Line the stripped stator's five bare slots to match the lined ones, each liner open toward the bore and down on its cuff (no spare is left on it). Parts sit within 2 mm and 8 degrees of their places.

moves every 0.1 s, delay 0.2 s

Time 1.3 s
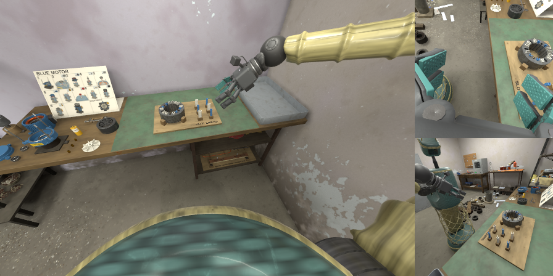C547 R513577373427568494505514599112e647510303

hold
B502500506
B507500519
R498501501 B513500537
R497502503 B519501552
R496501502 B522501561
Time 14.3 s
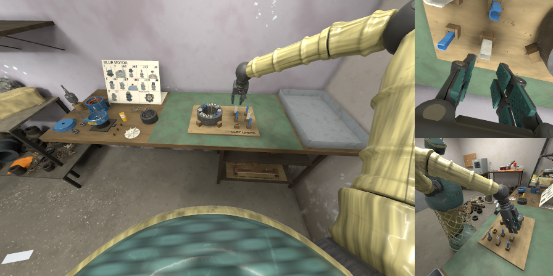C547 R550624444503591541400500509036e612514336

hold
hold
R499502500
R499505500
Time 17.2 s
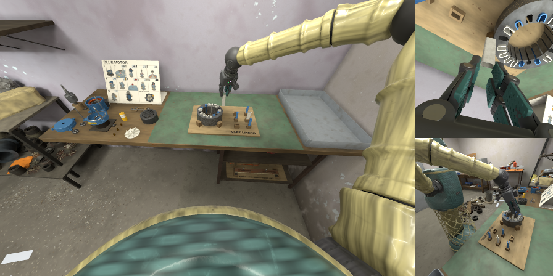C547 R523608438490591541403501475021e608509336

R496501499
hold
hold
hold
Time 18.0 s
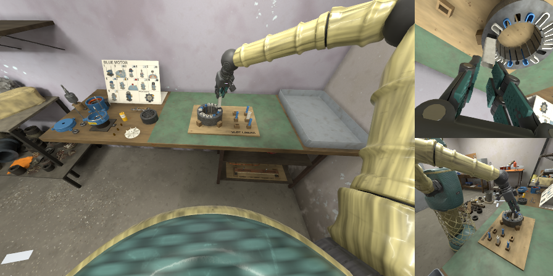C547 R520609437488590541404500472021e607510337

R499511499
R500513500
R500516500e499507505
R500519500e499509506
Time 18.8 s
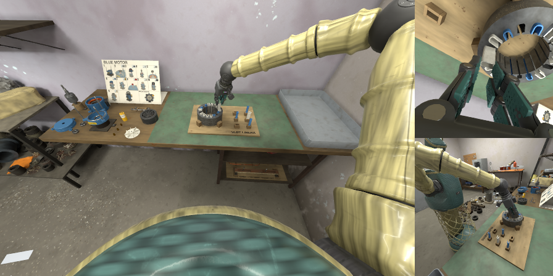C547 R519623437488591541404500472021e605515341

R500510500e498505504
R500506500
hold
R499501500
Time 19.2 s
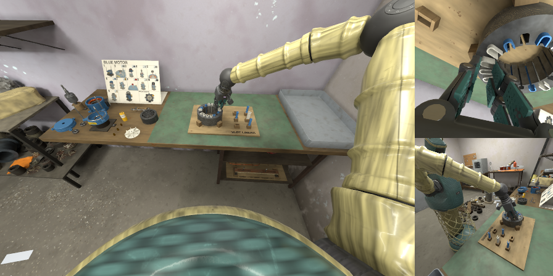C547 R520628437488590541404500472021e604517342

hold
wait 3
R500500500500500500510
R500500500500500500507
hold
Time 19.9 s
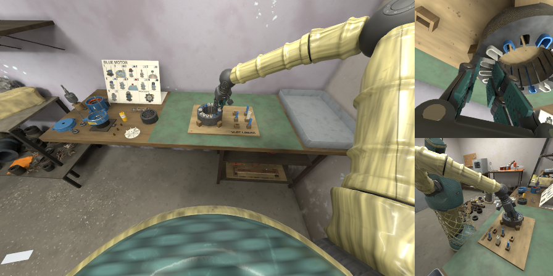C547 R519629437488591541404500472021e604517342

hold
R500497500
R500492499
R503487499500501500500
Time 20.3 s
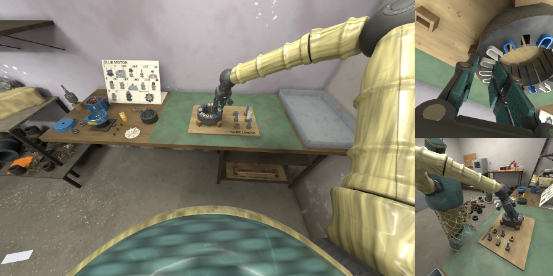C547 R520629437488591541404500472028e604517342

R508485497499503500500
R518488495499507500500
R529494492499511500500e514491488
R538500490499513499500e518493486
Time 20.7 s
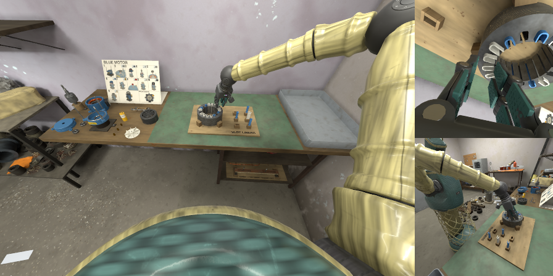C547 R522624436489591540403499475028e606513339

R543503488499514499500e519492484
R542504488499513500500e517493485
R537503489500512500500e515493486
R527503492500510499500e510495490
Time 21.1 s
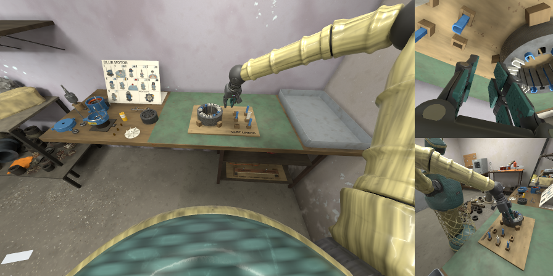C547 R539624431497591541400500494028e614510332

R516501496499507499500
R507501498
hold
hold
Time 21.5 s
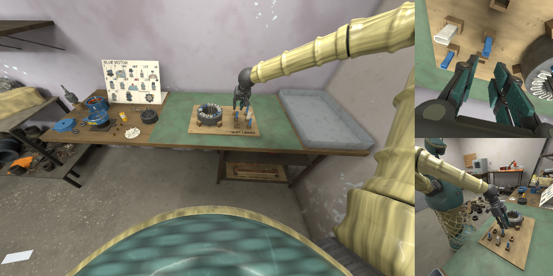C547 R549624428502591540400500507028e617509329

hold
R499502500
R499505500
R500510501
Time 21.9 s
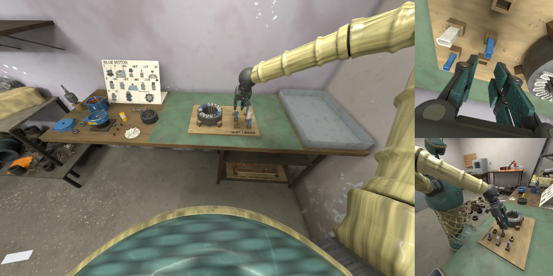C547 R549625428503592540400500507028e617509330

R500513501
R500511500
R500506499501500500482
R499502499
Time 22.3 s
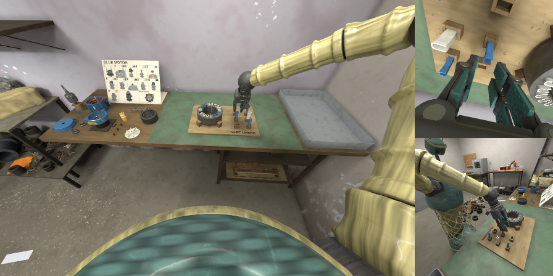C547 R550630428503592540400500507028e616510331

R499500500500500500500
hold
hold
R500497500500500500496
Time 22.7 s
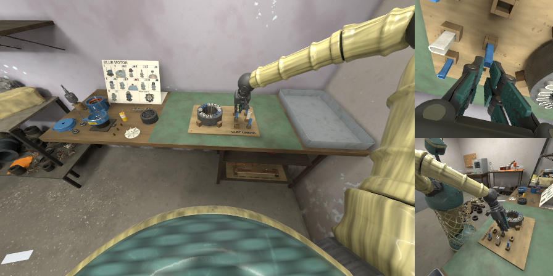C547 R550630429503591540400500507013e616510332

R499492499
R499481499e504494493
R498470499500502500500e504490490
R491461498500506500500e495483490
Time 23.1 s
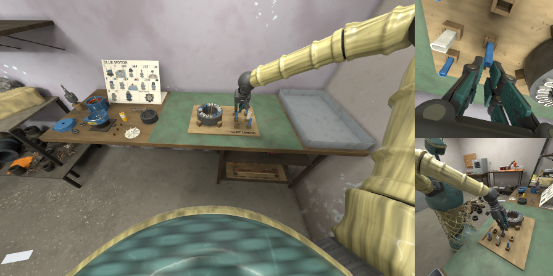C547 R549627428503591541400500507013e616509330

R482459496500511500500e482477493
R469466494500518500500e465474500
R460476492500523499500e449474507
R455489491499526499500e441479512
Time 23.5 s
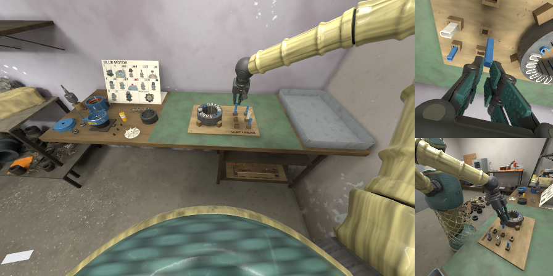C547 R542611427509591540403499523013e609500327

R454497491500526500500e440486514
R458502491500524500500
R465504492500521500500
R477504494500514500500
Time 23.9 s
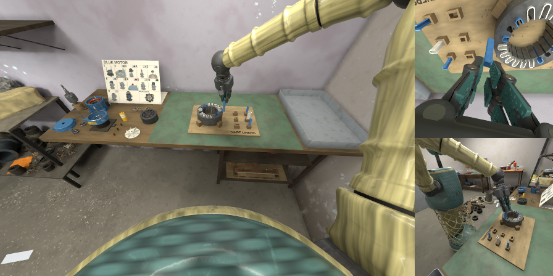C547 R524608423524591534418500557013e584493333

R489503497500507500500
R496502499
R499501500500501501500
hold
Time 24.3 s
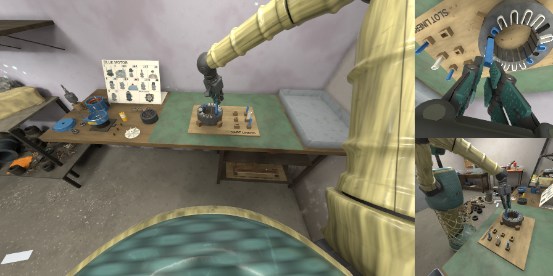C547 R517610422528591530427500568013e574492335

R500499500
Re503502501
R501499500
R502501500
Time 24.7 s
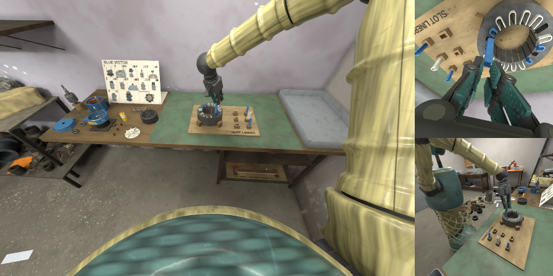C547 R517609422528591530427500569013e575493335

R503503500
R503506501
R502508501
R501509500
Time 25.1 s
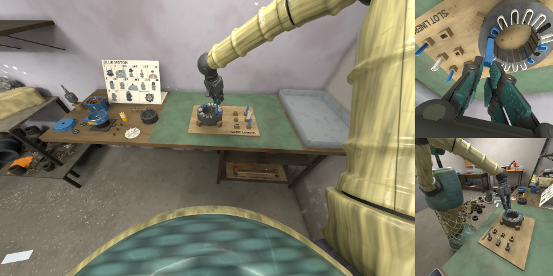C547 R518611422528591530427500569013e576493335

R500510500
R499513499e498507506
R499517499e498508507
R500520500e496509508
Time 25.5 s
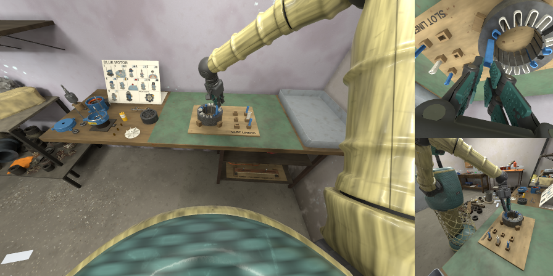C547 R518615422528591530427500569013e575495337

R500521500e495509508
R500520499e495509508
R500518499e496508507
R500513500
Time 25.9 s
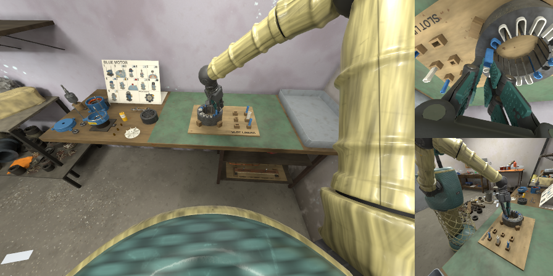C547 R518624422528591530427500569013e573499340

R500508500
R500504499
hold
hold
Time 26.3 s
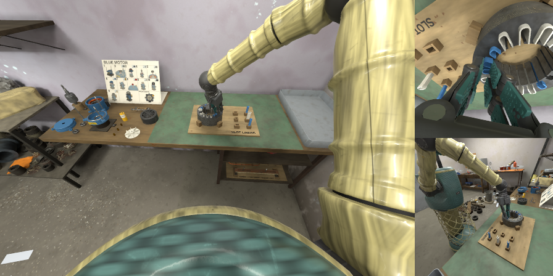C547 R518628422528591530427499569013e572500342

hold
R500500499499500499515
hold
R500499500500500500500
hold
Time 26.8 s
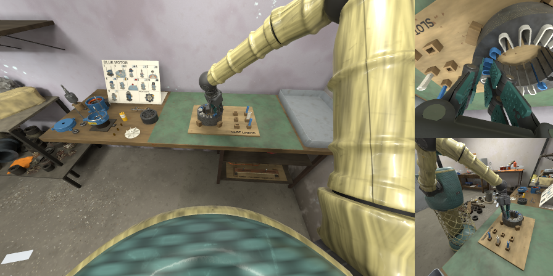C547 R518629422528591529427500569027e572501342

R500497500
R499493500
R502488501500498500500
R509485504500496500500
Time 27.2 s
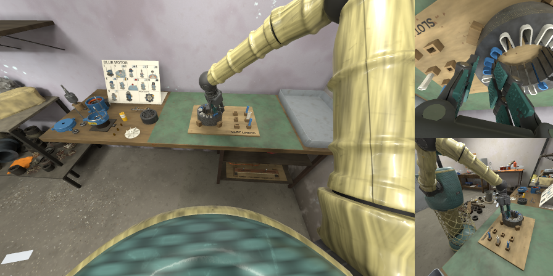C547 R519628422528591530427500569028e572500341

R520487508499492500500e527499494
R532494514499488501500e540506495
R541499518499485501500e546510494
R546500519500483501500e548511493
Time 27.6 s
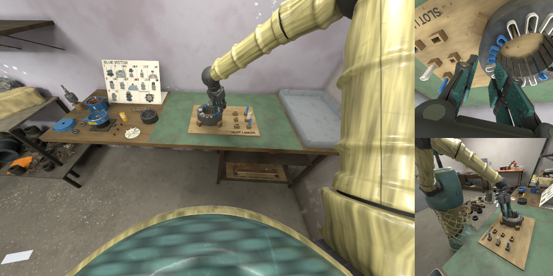C547 R524622425525592531421501562028e583500339

R547499519500483500500e549513491
R547500519501483500500e548515491
R547502519501483500500e546517490
R548503520501483500500e544519489
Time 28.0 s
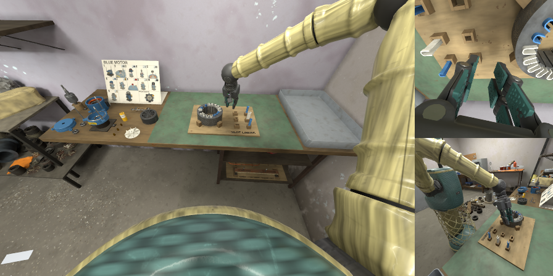C547 R544622433516592536409500541028e603505335

R544503517502484499500e540520489
R538503515502485499500
R528502511502488499500
R516502507501492499500
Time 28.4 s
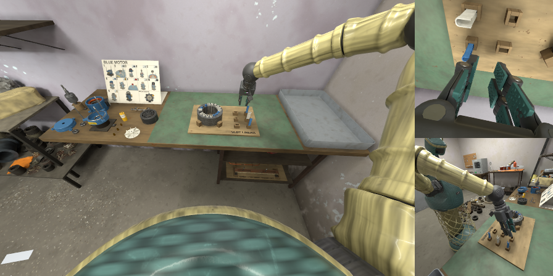C547 R563624440507591540401500517028e621513330

R506501502
R501499501501499500500
hold
hold
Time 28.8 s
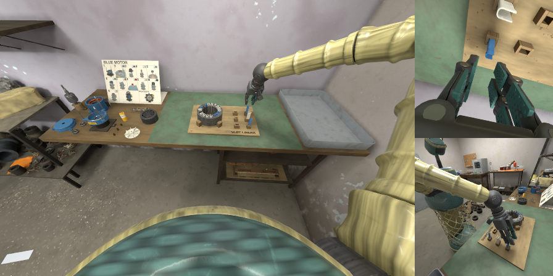C547 R570625443503591541400501507028e625516329

hold
hold
hold
R498499499
hold
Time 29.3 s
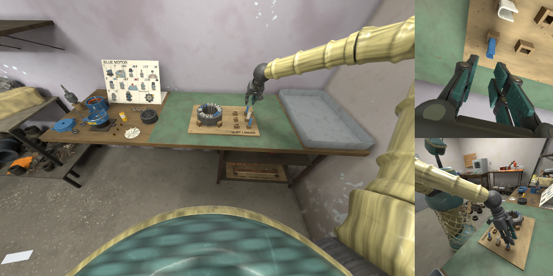C547 R570625443503591542400500507028e625516329

R499500500
hold
hold
R499502500
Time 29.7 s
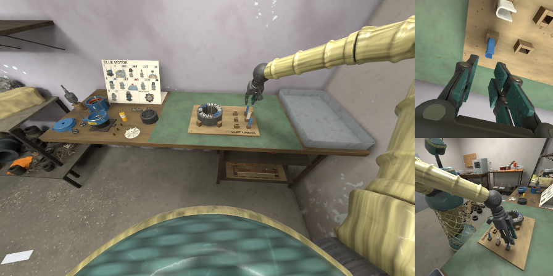C547 R569625443503591542400500507028e625515329

R499504500
R499509501
R499513501e499507505
R499512500e500506504
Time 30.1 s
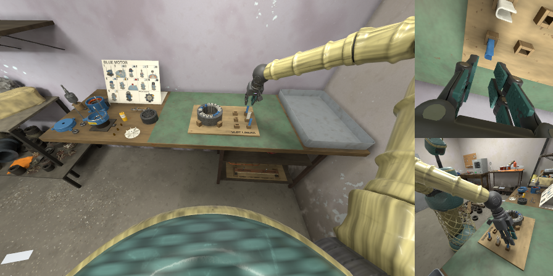C547 R569627444503591542400500507028e624516330

R500507500500500500482e500504503
hold
R499500499
hold
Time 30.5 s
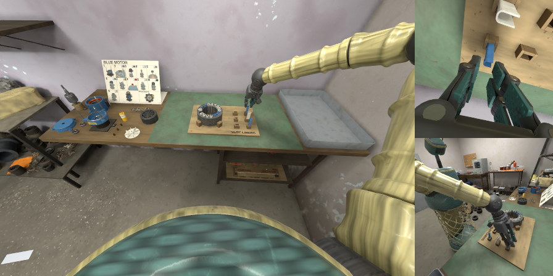C547 R569630444503591542400500507013e624518331

hold
R500496500500500500496
R499492500
R499481500
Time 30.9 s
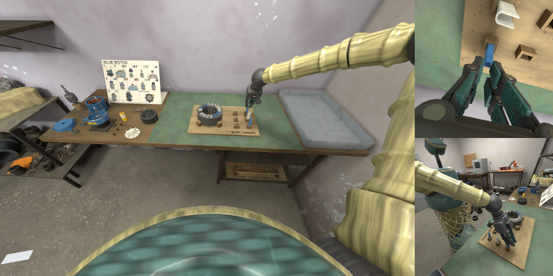C547 R569630443503591542400500507013e624518331

R497470499500498500500e505491491
R488460499500489500500e511495488
R478458500500478500500e513501490
R466467500500468500500e513511497
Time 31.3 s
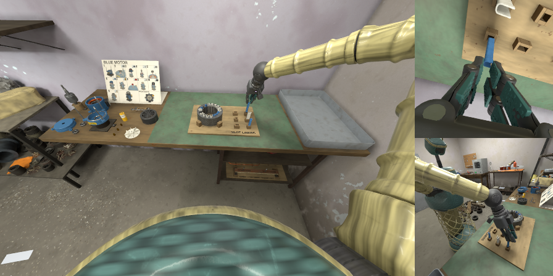C547 R567618444500591542400500500013e626515328

R456477500500461500500e511521505
R451488499500458500500e506529513
R450495498500456501500e501534519
R449499497500455501500e494534523
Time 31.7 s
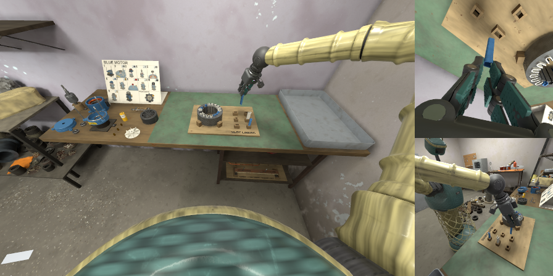C547 R550607443480591536414501449013e630522329

R448500497500454501500e485534528
R447501496500454501500e476532531
R446502495500452501500e467531534
R445502495500450501500e456529536
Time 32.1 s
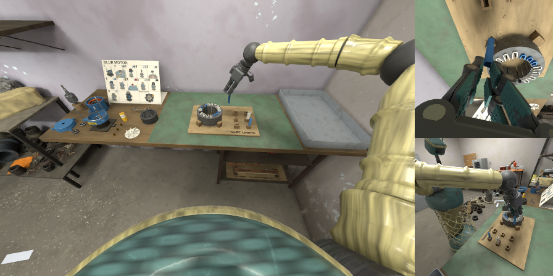C547 R527607442461591515465500406013e624536340

R446503495500449500500e446526536
R449504495500450500500e439523534
R455503495500454500500e438518529
R464503496500461501500e445513521
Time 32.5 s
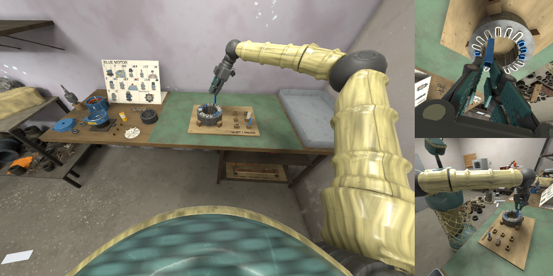C547 R505608440461591483538499408013e602547355

R478502497500475501500e463509513
R490501499500487500500e481504505
R497500499501495500500e493502503
R498500499
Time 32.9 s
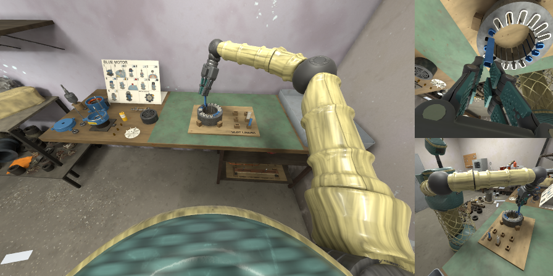C547 R494609439471590469572499430013e585551361

hold
hold
hold
R501500500
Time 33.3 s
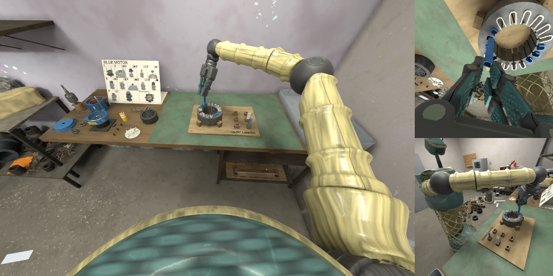C547 R494609439471591469572500431013e585551362

R502500500
hold
hold
hold
hold
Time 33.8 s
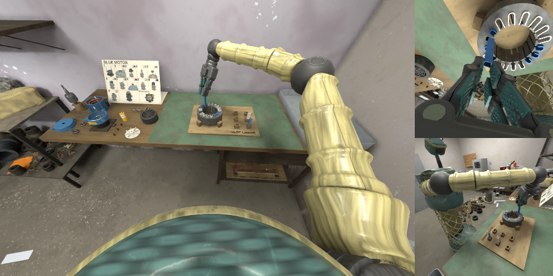C547 R494609439471591469572500431013e586551362

R498500499
R497501499
R495502498
R496501498
R497500499
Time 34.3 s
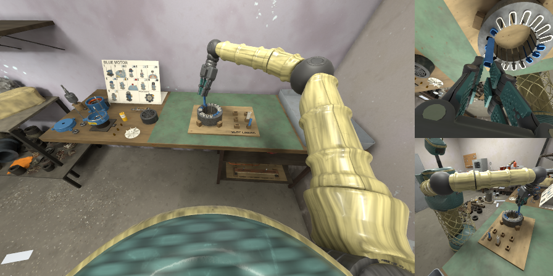C547 R493610439471591469572500431013e585551362

hold
hold
hold
R500502499
R500505499
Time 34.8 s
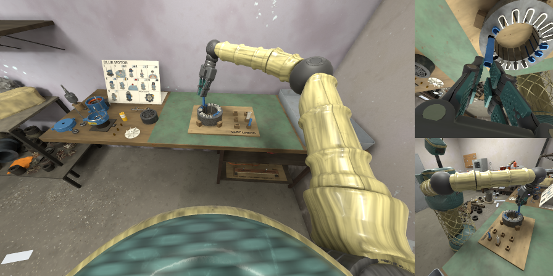C547 R493610438471591469572500431013e585551362

R499507500
R499508500
R500510500
R500512500
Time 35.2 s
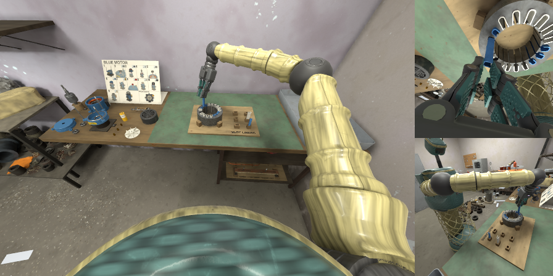C547 R492613438471591469572500431013e585552362

R500515500
R500519500
R500521500
R500521500e501513502
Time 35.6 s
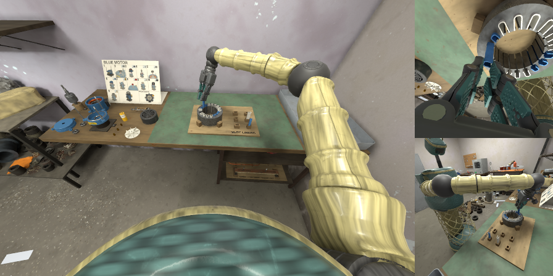C547 R493619438471591469572500431013e585555362

R500519500
R500516500
R500511500
R500506500
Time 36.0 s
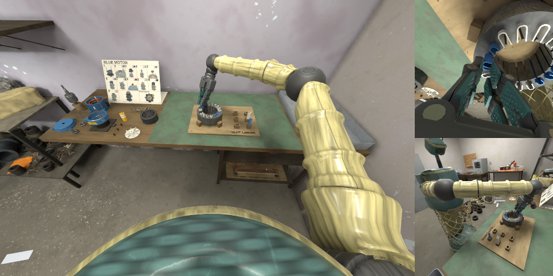C547 R493627438471591469572500431013e585560363

R500502500
hold
hold
R500500500500500500523
hold
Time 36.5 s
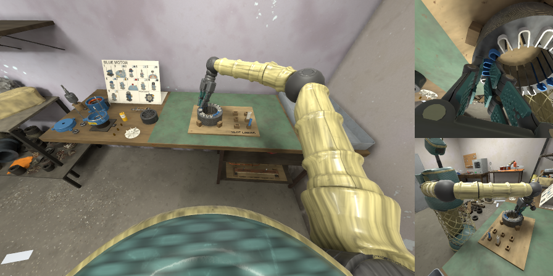C547 R493629438471591469572500431013e585560363

hold
hold
R499499500
R499495499
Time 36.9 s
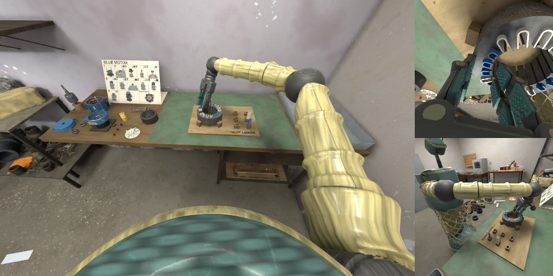C547 R493629438471591469572500431036e585560363

R500490499500501499500
R505485499500507496500
R512484498500516493500
R525489496501529488500e528474487
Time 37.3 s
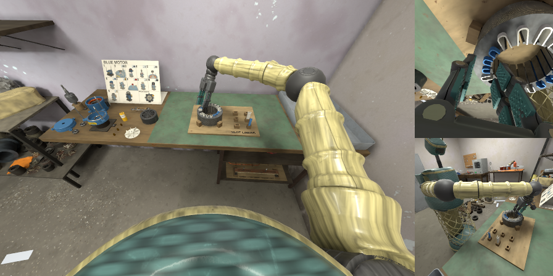C547 R493626438471591470571499430036e586557362

R536497494502541485500e536470483
R544501494503546486500e539466479
R547501495504547488500e537464476
R549500495504547490500e533465475
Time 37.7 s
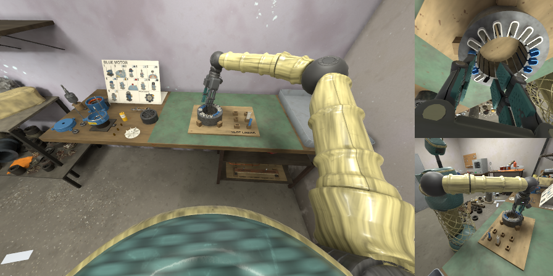C547 R505623437477596485529492405036e600544355

R551500495505548492500e531466473
R552500495507548495500e531468471
R552499494508547498500e530470470
R552499493508545500500e527472470
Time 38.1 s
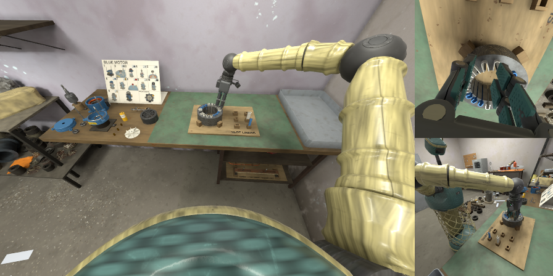C547 R527624435486599506459500409036e614530344

R551500492509543502500e525474470
R550501491509542504500e522476471
R548501491510540506500e520479472
R545502490511538507500e515478473
